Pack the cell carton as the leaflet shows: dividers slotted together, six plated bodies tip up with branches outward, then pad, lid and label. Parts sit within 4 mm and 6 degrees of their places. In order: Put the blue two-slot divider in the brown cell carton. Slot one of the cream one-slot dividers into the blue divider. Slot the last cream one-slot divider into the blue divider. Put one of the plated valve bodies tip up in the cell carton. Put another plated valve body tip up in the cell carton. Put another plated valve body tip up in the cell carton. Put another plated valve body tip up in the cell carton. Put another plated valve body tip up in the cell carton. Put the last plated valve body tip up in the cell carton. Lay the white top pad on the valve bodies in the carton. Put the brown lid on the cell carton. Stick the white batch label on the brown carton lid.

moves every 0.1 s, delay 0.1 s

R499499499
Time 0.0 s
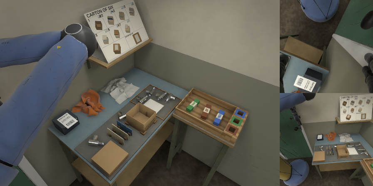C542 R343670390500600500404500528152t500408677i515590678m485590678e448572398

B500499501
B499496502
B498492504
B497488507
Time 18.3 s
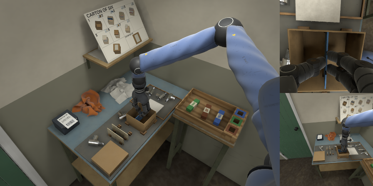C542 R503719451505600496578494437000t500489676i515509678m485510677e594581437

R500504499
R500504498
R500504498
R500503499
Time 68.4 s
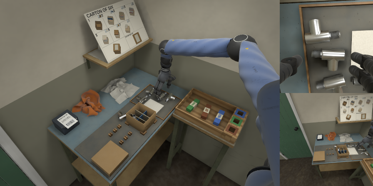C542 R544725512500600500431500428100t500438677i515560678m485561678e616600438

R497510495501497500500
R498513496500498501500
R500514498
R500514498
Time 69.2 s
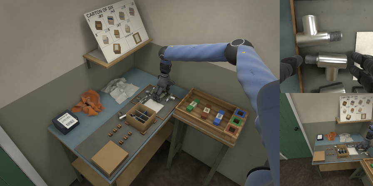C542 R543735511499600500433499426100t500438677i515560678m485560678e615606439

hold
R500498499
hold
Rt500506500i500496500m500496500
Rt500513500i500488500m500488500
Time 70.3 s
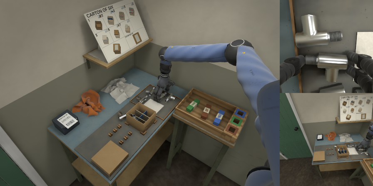C542 R543735511499600500433499426084t500445677i515552678m485551678e615606439

Rt500516498i500486499m500487499
Rm500486499
Ri500486499
hold
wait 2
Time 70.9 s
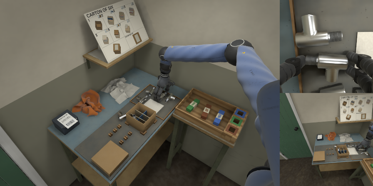C542 R543735511499600500433499426081t500447677i515551678m485550678e615606439

hold
R500497499
hold
R500497498
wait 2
R500492498
R497485497e493494501
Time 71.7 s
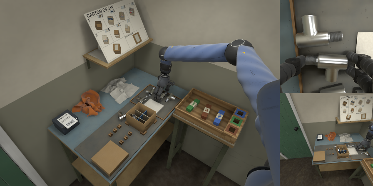C542 R543735511499600500433500426081t500447676i515551678m485550678e615606439

R485476492500504500500
R472470486500508499500
R463475481500510499500
R457481480500512500500
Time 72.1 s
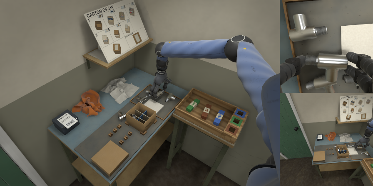C542 R532724506500600500426500433081t500447676i515551678m485550678e611601439

R457489479500512500500e471502501
R456493479500512500500e468501501
R455495479500513500500
R455495479500513500500
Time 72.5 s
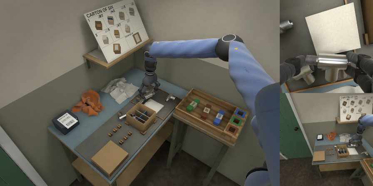C542 R512722497500600501414500449081t500447676i515551678m485550678e599601439

R455501478500512500500e464509500
R456505478500512500500e459502498
R457508479500512501500e461502497
R459512481500511501500e464512497
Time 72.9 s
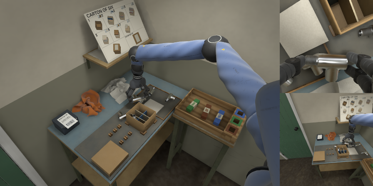C542 R495724489500600500407501464081t500447676i515551678m485550678e587601439

R468521484500509501500e469521497
R478526488500506500500e475524496
R489517494e485518497
R497507496501501501500
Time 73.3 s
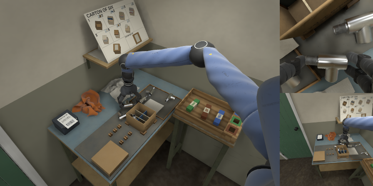C542 R482735483501600499403501476081t500447676i515551678m485550678e573609437

R500497499
R500498498
hold
hold
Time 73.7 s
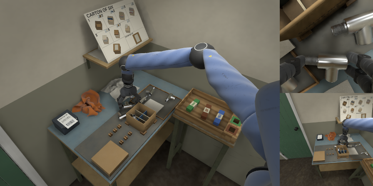C542 R482735483500600500403500477081t500447676i515551678m485550678e574609437

hold
hold
R501497498
R501498498
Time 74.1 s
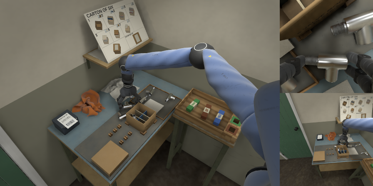C542 R482735483500600500403500477081t500447676i515551678m485550678e574609437

hold
hold
R500497499
hold
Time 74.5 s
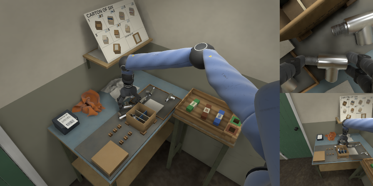C542 R482735483500600500403500477081t500447676i515551678m485550678e574610438

R500498499t500508500i500493500m500493500
R500499498t500499500i500499500m500499500
Rt500498500i500501500m500501500
R500498499t500498500i500503500m500503500
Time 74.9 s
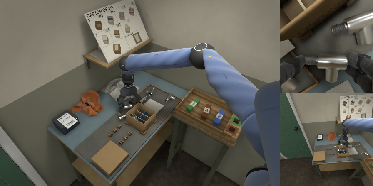C542 R482735483499600500403499477085t500444677i515551678m485551678e574610438

R500497499t500498500i500504500m500504500
Rt500495500i500507500m500507500
Ri500505500
Rt500498500
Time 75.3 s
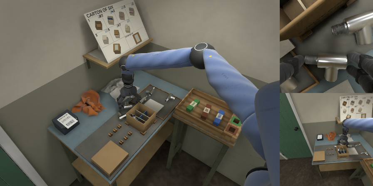C542 R482735483499600500403500477095t500440677i515557678m485557678e574610438

hold
hold
R500491498
R500484498500499500500
R500482499500492500500e496489500
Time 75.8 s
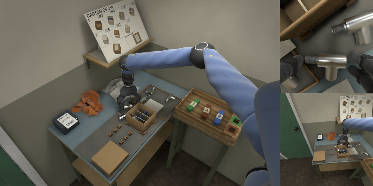C542 R482732483499600500403500476096t500440677i515558678m485558678e575608438

R499485500501484500500
R497490500501476500500
R498496500501470501500
R498496501501467502500
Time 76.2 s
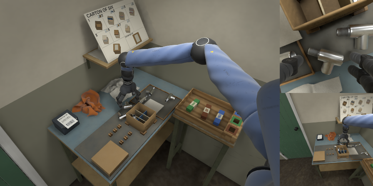C542 R481728483499600501414500449096t500440677i515558678m485558678e574603438

R498497500501467501500e496490499
R498497500501467501500
R497495501501467502500t500505500i500496500m500496500
R498496501501467502500t500513500i500488500m500488500
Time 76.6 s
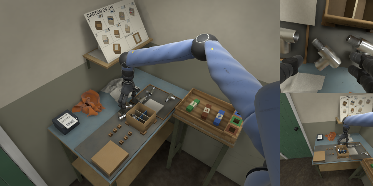C542 R480727484495600501457499410095t500441677i515557678m485558678e574597437

R499497501500467502500
R498497500500467502500t500502500i500498500m500498500
R498497500500468502500t500509499i500493499m500493499e494501499
R498497500500474502500t500503500i500497500m500497500
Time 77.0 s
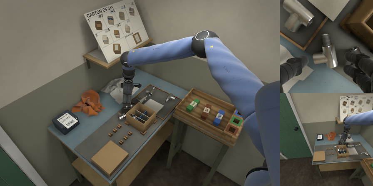C542 R479727485493600498501498400077t500450677i515549678m485549678e573594437

R499497501500482501500t500510499i500491499m500491499
R499497500500491501500t500498500i500501500m500500501
Rm500502500
R501499498500500500500m500503500
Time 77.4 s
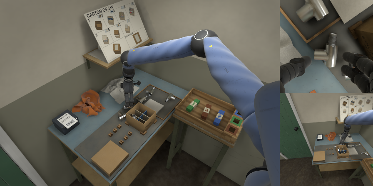C542 R479727486492600496524498403068t500455676i515544678m485545678e572593437

hold
R500499499
R499504499
R499510499500500499500
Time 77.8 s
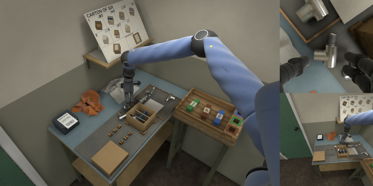C542 R479728486492600496524498403070t500453676i515546678m485546678e572594437

R499514500
R499515499
R501514498
R501510499
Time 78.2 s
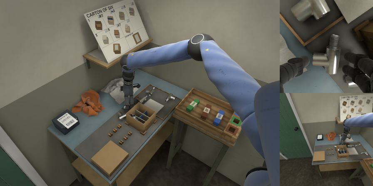C542 R479734486493600496524498403070t500453676i515546678m485546678e570598436

R500506499
R500503498
hold
R500499499
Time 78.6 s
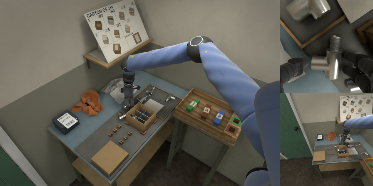C542 R479737486493600496524498403070t500453676i515546678m485546678e569600436

R500499499
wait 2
R500499499
R500500499
R500500498
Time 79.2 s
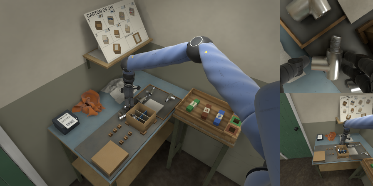C542 R479737486493600496524498403071t500453676i515546678m485546678e569601436

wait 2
Rt500504500i500496500m500496500
Rt500512500i500488500m500488500
hold
R500500499t500512500m500488500
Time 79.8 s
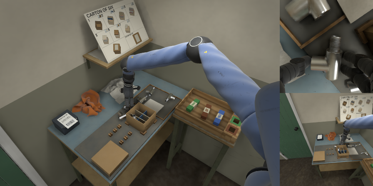C542 R479737486493600496524497403055t500462676i515541678m485538678e569601436

Rt500499500i500488500m500501500
Ri500488500m500501500
Rt500504499i500498500m500496499
Rt500515497i500493498m500489498
Rt500522494i500487496m500483496
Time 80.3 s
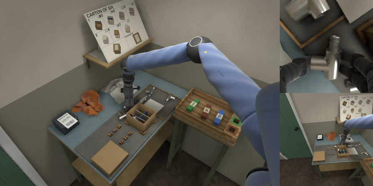C542 R479737486493600495524497403053t500463676i515538678m485538678e568601436

Rt500523493i500483496m500481495
hold
R501499498t500521494i500483497
R501495498m500482496
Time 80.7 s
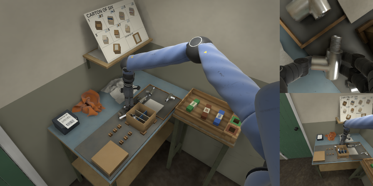C542 R478737486493600496524497403050t500465676i515538677m485537678e568601436

R500489496500499501500
R494475485500491501500
R486464472501481500500
R479466461501474499500e490485497
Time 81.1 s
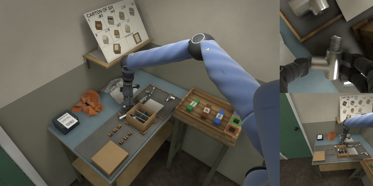C542 R477731482492600495533498406049t500466676i515538678m485537678e570597437

R475476456501470498500
R473486455505469492500
R472489456512469487500e443486482
R471490457516470486500e445490480
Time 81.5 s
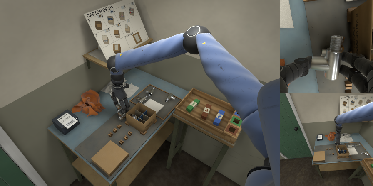C542 R466722463502600501572499430049t500466676i515538678m485537678e561588434

R473493457518470488500e443485476
R472494457520470490500
R472496458521471492500
R471498460522471495500e457502478
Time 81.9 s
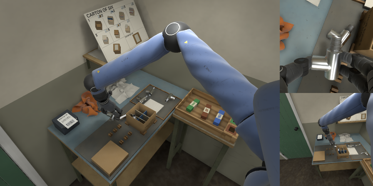C542 R453720444510592537597500475049t500466676i515538678m485537678e533578420

R471500461522470497500e464507481
R471503462522470500500e462503477
R470503462522470503500e463500475
R469506462522470506500e465506476
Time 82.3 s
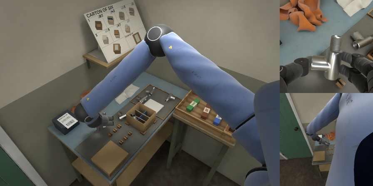C542 R441721430490577562599500516049t500466676i515538678m485537678e521578413

R470508465521470508500e470512480
R471512469518472509500e476515484
R473515473515474510500e487521494
R479517478512479510500e497523502
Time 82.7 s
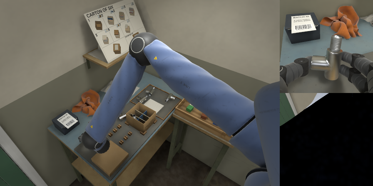C542 R425726414448552569580500560049t500466676i515538678m485537678e506584403

R486518485508485508500e502522506
R493514492504491505500e504514506
R498506496501496503500e501503501
hold
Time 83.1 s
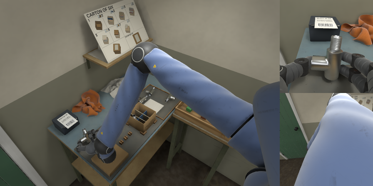C542 R421732410435542564570500571049t500466676i515538678m485537678e509592406

R499498498
hold
hold
hold
